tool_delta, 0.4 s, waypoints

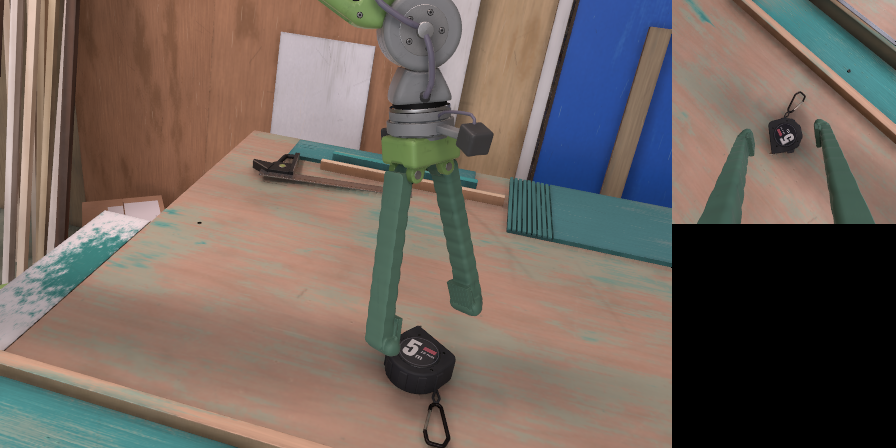R 143 431 522, 16 96 -22, -81 0 -59, 112. Camera 518, 4 51 86, 100 -9 0

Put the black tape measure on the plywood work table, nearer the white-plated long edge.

R482501552500501500484
